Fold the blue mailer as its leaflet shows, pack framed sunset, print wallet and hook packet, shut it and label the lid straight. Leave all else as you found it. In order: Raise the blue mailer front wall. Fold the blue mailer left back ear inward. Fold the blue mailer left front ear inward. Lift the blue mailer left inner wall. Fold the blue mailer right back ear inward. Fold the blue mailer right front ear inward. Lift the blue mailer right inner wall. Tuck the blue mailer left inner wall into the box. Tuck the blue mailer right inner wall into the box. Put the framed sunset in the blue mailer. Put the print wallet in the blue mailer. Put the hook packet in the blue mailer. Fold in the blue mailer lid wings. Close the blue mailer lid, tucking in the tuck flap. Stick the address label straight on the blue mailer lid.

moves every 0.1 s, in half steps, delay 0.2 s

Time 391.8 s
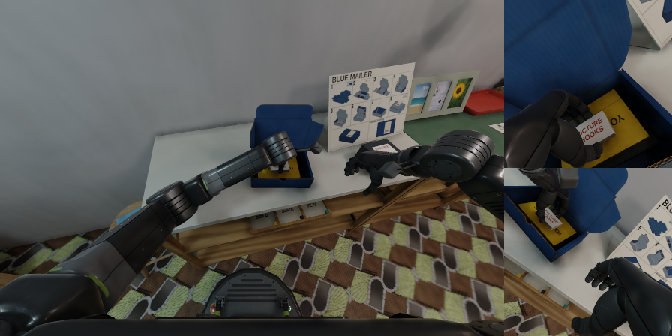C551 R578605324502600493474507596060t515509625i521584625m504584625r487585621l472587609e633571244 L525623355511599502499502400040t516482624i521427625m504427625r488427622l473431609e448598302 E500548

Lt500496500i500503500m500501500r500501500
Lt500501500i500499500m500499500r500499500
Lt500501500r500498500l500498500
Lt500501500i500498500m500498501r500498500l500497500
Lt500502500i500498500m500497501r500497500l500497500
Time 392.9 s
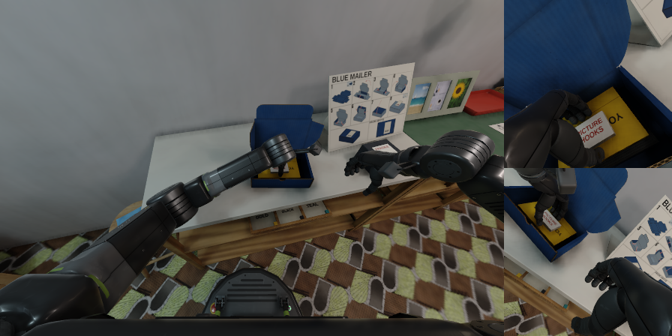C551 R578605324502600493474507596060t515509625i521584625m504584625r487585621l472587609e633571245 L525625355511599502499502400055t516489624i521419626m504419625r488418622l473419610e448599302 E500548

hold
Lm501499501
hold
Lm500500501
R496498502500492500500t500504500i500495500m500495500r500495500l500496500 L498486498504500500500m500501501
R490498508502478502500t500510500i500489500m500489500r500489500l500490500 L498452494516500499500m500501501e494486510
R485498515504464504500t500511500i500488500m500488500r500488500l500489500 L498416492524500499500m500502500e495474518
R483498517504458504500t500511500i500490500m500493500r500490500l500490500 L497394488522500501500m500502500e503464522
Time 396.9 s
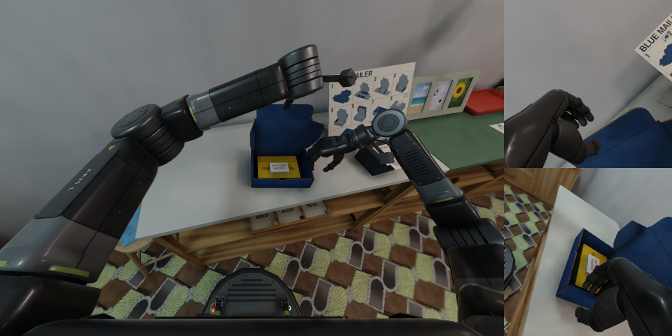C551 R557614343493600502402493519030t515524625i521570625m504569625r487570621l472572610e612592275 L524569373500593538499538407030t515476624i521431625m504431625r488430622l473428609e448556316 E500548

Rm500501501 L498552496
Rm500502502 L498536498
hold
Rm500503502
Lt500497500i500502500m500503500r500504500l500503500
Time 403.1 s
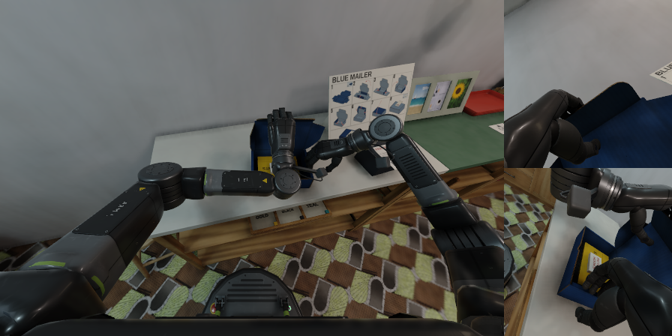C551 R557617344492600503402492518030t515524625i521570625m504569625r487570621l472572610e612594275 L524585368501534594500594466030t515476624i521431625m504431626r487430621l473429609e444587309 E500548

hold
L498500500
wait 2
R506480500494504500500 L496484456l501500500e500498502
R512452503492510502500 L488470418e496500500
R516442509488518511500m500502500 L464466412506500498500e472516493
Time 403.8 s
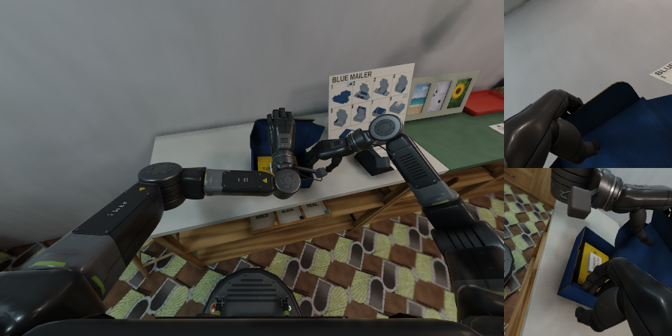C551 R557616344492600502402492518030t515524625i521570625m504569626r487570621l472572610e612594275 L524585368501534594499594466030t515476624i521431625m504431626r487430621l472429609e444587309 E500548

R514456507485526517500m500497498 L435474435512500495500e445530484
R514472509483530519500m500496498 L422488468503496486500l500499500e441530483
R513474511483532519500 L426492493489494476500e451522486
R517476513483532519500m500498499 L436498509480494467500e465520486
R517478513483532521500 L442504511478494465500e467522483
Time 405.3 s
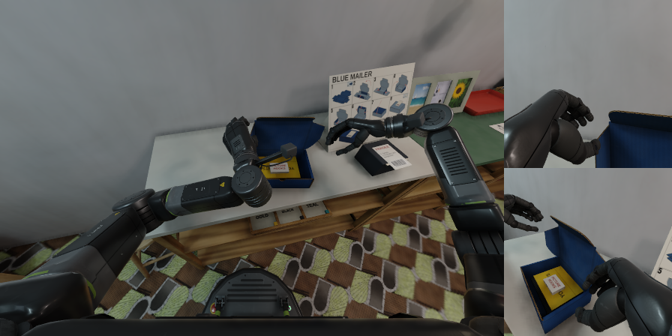C551 R567596353444581485449480583030t515524625i521570625m504569625r487570621l472572610e616591270 L497583355523554581559558444030t515476624i521431625m504431626r487430621l473428609e427601298 E500548

R515478511483532521500 L490500500480494463500e517520487
R514476509483530521500 L490498500478494463500e518514489
R512478509483530521500 L490502502478494463500e510508494
R512478509483532519500 L490500502480494463500e512508493
R511482512483532519500 L490502502480494463500e514514489
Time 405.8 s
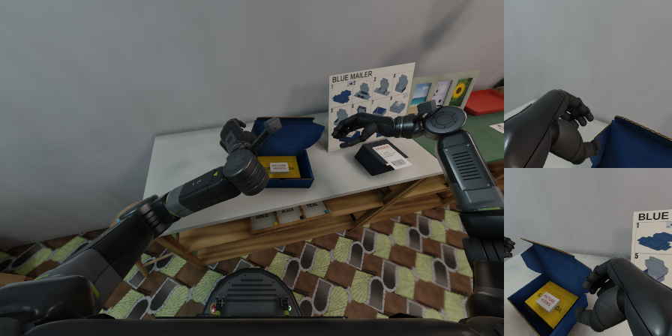C551 R570590356428569490475488596030t515524625i521570625m504569625r487570621l472572610e619590266 L496583355537557573576527441030t515476624i521431625m504431626r487430621l473428609e431605296 E500548

R509482512483532519500 L490502500480496467500
R507482518485530519500 L494500500487498477500
R503484530487526517500
R495492562490516510500 L498498498
R486496585496508504500
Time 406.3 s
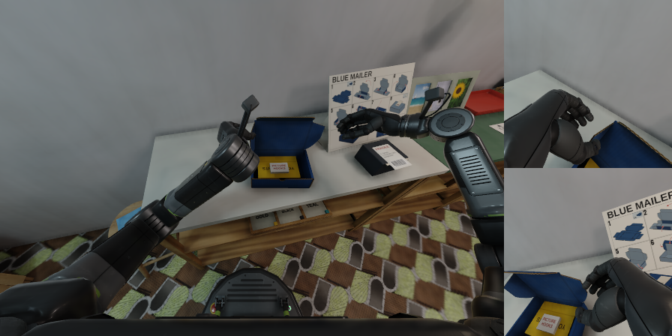C551 R572586360417556501502500600030t515524625i521570625m504569625r487570621l472572610e621589263 L495584356550555567581498442030t515476624i521431625m504431626r487430621l473428609e434608294 E500548

R485498569
hold
R498498502
hold
hold
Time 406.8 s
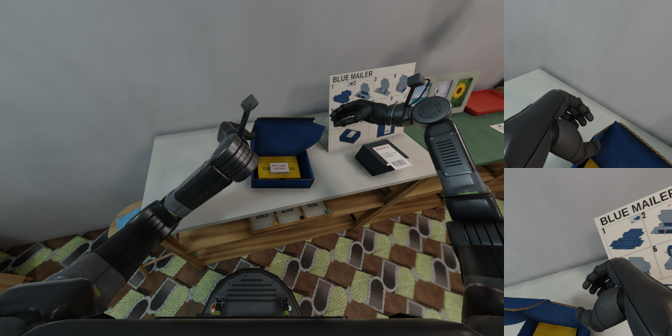C551 R570585373415553504507504600030t515524625i521570625m504569625r487570621l472572610e615589274 L495584356549555567581498442030t515476624i521431625m504431626r487430621l473428609e434609293 E500548

hold
R496498500
hold
R496496498
hold
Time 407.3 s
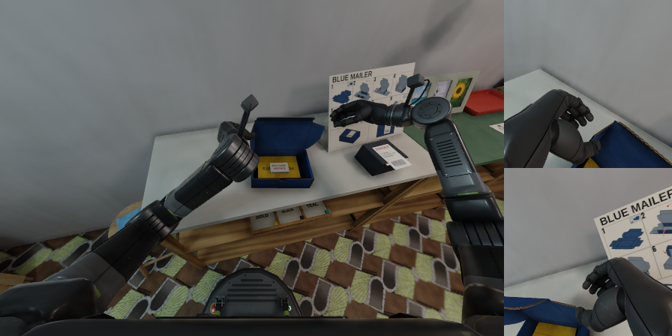C551 R570586373416553504507504600030t515524625i521570625m504569625r487570621l472572610e615589274 L495584356549555567581498442030t515476624i521431625m504431626r487430621l473428609e434609293 E500548

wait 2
R480508493506502500500 L504514508506500500500
R463520486510506500500 L511530520512500499500
R449528486510506500500 L513540529
R450526494 L511536532506500500500
R448528502504500500500 L512534536e500500500
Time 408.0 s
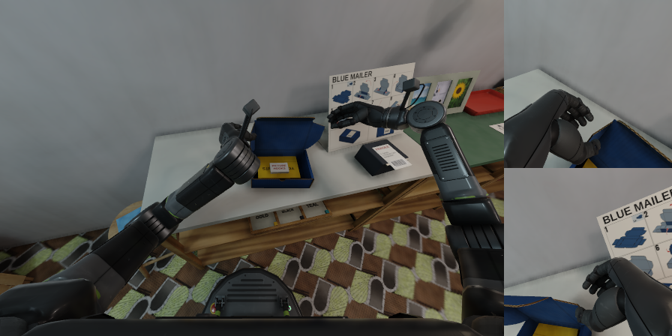C551 R567587372416553507509501600030t515524625i521570625m504569625r487570621l472572610e615591272 L496586358549553569581500442030t515476624i521431625m504431626r487430621l473428609e433610292 E500548

R452526504 L510532536
R468516503 L505518524
R486504501
hold
Rt500503500i500498500m500497500r500498500l500497500 Lt500497500i500503500m500504500r500502500l500502500
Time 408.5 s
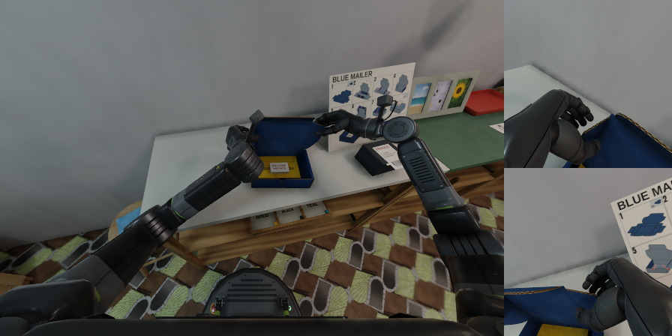C551 R556594372416553510510497599030t515524625i521570625m504569625r487570621l472572610e612596271 L499595366549551570581502442030t515476624i521431625m504431626r487430621l473428609e433611291 E500548

Rt500505500i500496500m500495500r500496500l500495500 L498498498t500495500i500505500m500506500r500504500l500505500
Rt500505500i500496500m500495500r500496500l500495500 Li500505500m500506500r500504500
R498498498t500505500i500495500m500495500r500496500l500494500 Lt500495500i500505500m500506500r500504500l500505500
Rt500505500i500495500m500495500r500496500l500494500 Lt500496500i500505500m500506500r500504500l500505500
Rt500505500i500495500m500495500r500496500l500494500 Lt500496500i500505500m500506500r500504500l500505500
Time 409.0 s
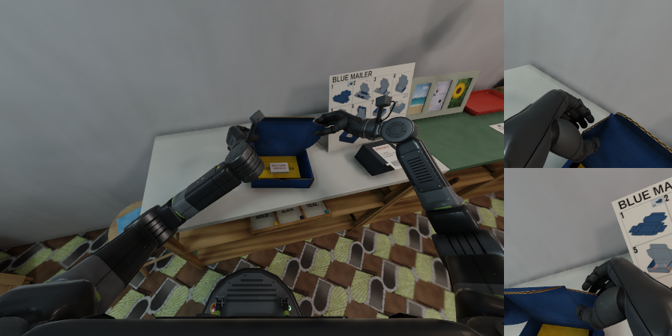C551 R556594372416553510510497599022t515528625i521566625m504565625r487566621l472568610e612596271 L499595366549551570581502442021t515472624i521435625m504436626r487433621l473432609e433611291 E500548

Rt500505500i500495500m500495500r500496500l500494500 Lt500496500i500505500m500506500r500504500l500505500
Rt500505500i500495500m500495500r500496500l500494500 Lt500496500i500505500m500506499r500504500l500505500
Rt500505500i500495500m500495500r500496500l501493499 Lt500496500i500505500m500506499r500504500l500505500
Rt500505500i500495500m500495500r500495500 Lt500495500i500506500r500504500l500505500
Rt500506500i500495500m500495500r500495500 Lt500495500i500506500r500504500l500505500
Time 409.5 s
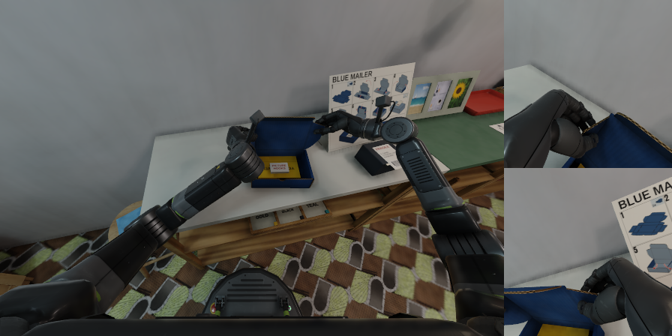C551 R556594372416553510510497599007t515536625i521559625m504557626r487560621l472558610e612596271 L499595366549551570581502442007t515466624i521443626m504445626r487439621l473440609e433611291 E500548

Rt500500499i500495500m500499500r500495500l500499500 Lt500499499i500501499r500506500l500506500
Rt500509497i500497499m500497498r500493500l500497500 Lt501492497i500505498m501502499r500510500l500506500
Rt501517494i499494497m500496497 Lt502484494i499508496m501504498
R498498496500502500500t502523491i499492496m501495497r501497499 Lt502480492i499510495m501505497
R498498492500514500500r501496498 L498498496502498500500t502482493m500506497r501503499
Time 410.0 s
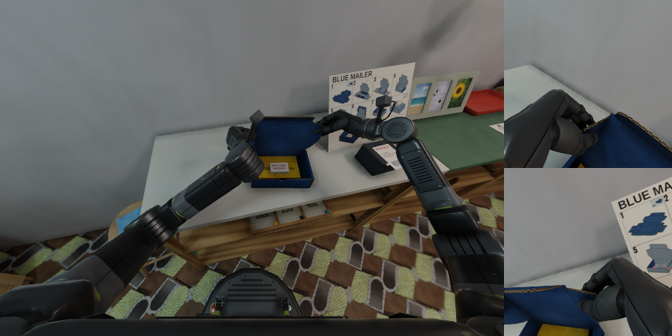C551 R556594372416553510510497599000t515538625i521553626m504553626r487553622l473553609e612596271 L499595366549551570581502442000t515463624i521447626m504448625r487448622l473448609e433611291 E500548

R497498486502528502500i500491496m501494497l500499500 L498498494t502482493i499511496r501503499l500501500
R497498482502536502500r501496498 L498498494504498498500
R495498482504536502500 L500498494504498498500t501482493
R493498482502536502500 L498500494r501503498
R491500482504536502500 L498500494502498500500
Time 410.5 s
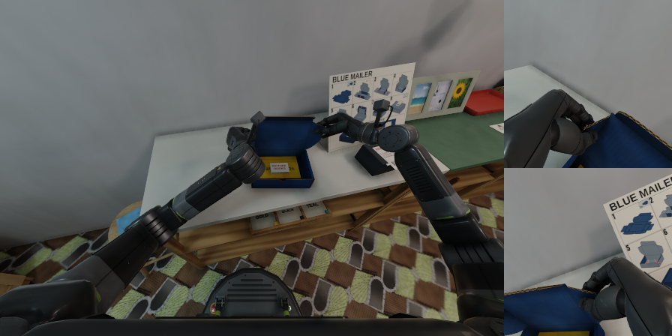C551 R556594371418552523525496597000t515540624i521553625m505553625r487553622l473550609e614597266 L499595366549550572582503443000t515461624i521447625m504449625r487452622l473451609e433611290 E500548

R491500482502536502500 L498500494504498500500
R491500484502536502500
R489500486502536504500 L500500496504498498500
R489500486504536504500e448552494 L498500496
R489500486504538504500e442550499 L500500494504496500500r500502499
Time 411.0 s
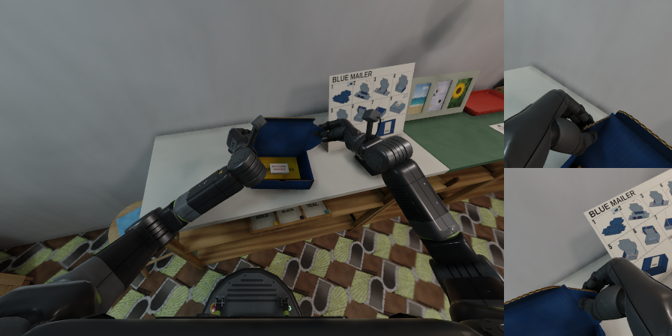C551 R556594368428551547552494585000t515540624i521553625m505554625r487554622l473550609e610606260 L499595365548548574583504444000t515461624i521447626m504449625r488452621l473451609e433612290 E500548

R487500487502538504500 L498500494
R487500487502538504500 L500500494504498500500
R485502487504536504500 L498500494504498498500
R483504483506536506500 L500502492506494498500
R479506479510534506500 L501504488510490498500
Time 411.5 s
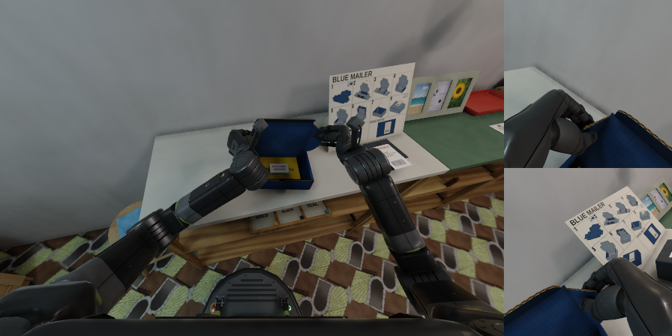C551 R555594366445547569575493566000t515540624i521553625m505554625r487554623l473550609e596617259 L499595365546546576584506446000t515461624i521447626m504449625r487452621l473451609e434613289 E500548

R473508475510528504500 L507508482510486498500
R469510473508520504500t503520492r501494497 L509510476510484498500
R475508483 L507508482504488498500
R484506493502502502500
hold
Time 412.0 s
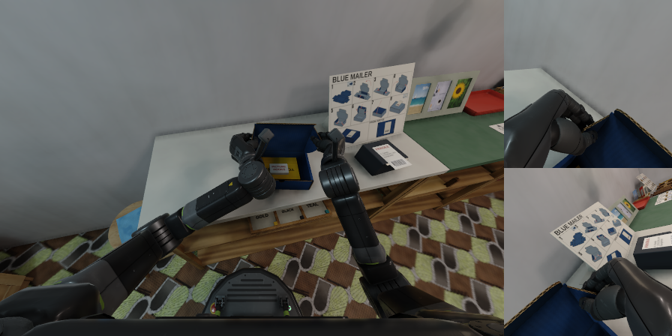C551 R552595361463540584590492544000t516541624i522554625m505554625r488553622l473550609e579627256 L500596362539539583589508454000t516461624i521447626m504449625r487452621l473451609e438615287 E500548

R488502503 L502502500
R488502503498498500500
hold
R490502502
Rt501516494i499490496m500494498r500498499 Lt500485495i500510496m501505498
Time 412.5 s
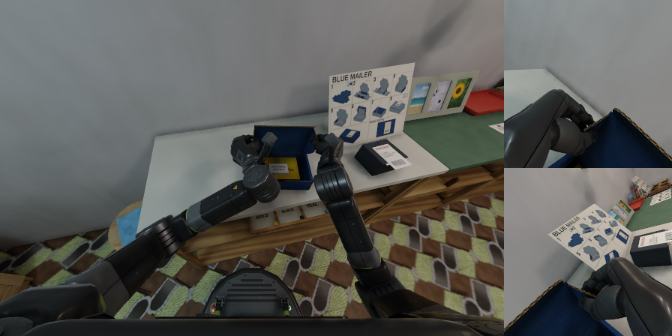C551 R551596360464538585591492542000t516541624i522555625m505553625r488552621l473550609e577628255 L500596361537539585590508457000t516461624i521447626m504449625r487452621l473451609e439616287 E500548

R488500499496496502500t500507498i499496499m500498499r500499500 L504500496496504498500t500494498i500504498m500502499r500501500
R484500495492494504500t500499500i500501500m500501500r500501500e504496510 L506500492492508496500t500501500i499500500m499500500r500499500e496496502
R480500491488492505500i500501500r500501500l500501500 L508498490490510494500i499499500m500499500l500499500
R479498489488492505500t500501500i500498500m500499500r500499500l500501500 L510498490490510494500i500501500m500501500
R479498489488492505500t500499500i500498499m500498499r500500499 L509498488488510495500i500502499m501501499r500499500l500498500
R479498489488492507500i500497499m500499499r500501500l500502500 L509496488488510495500t500500499i500503499m500501499r500498500l500498500
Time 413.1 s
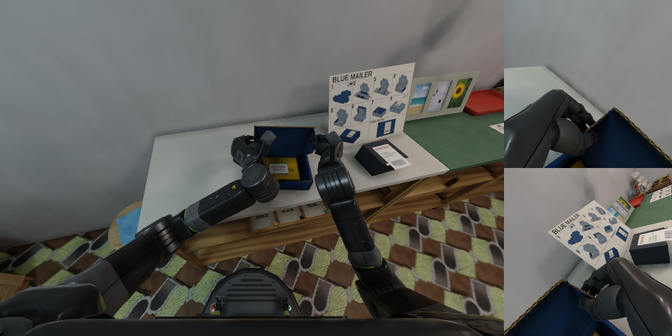C551 R550596358462541583590495543002t516540624i522558626m505556626r488553622l473550609e578627255 L501596360540541582589505454003t516463624i521443627m503447626r487451621l473451609e438615287 E500548

R479498489488490507500t500492500i500504499m500505499r500508500l500508500 L509496488488512495500t500506499i499494499m500492499r500493500l500493500
R479498489488490507500t499494500i499499498m500499498r500503500 L509496488488512495500t499503500i500501498m501498498r500492500
R484498491486482507500t499493500i499500498m500503498r500507500l500509500 L506496490486520493500t499507500i500500497m501493498r500492500l498489500
R492496494482472511500t499499500i499496498m500500498r500503500 L500496492484528491500t499503500i500504496m501497499r500492500l499491500
R496496494481464513500t500495500i499502498m500506498r500508500l500509500 L498494494483534489500t500507500i500500496m500493500r500491500l499488500e458496500
